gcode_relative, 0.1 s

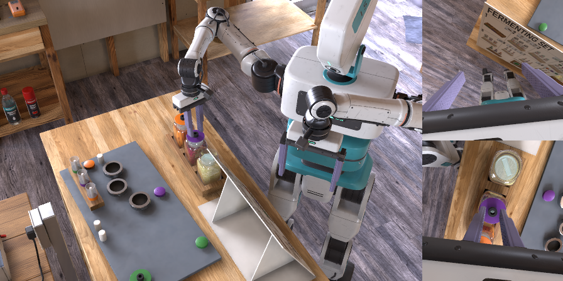R 188 -440 164, 4 7 -100, 88 -48 0, 32. L 440 18 375, 0 0 -100, 0 -100 0, 128. Base. Camera 1362 165 1374, -66 -30 -69, -41 91 -1

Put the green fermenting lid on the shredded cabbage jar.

T1 G91 G1 X5.2 Y0.4 Z8.4 A0.4 B-0.4 C-1.5 S31.6
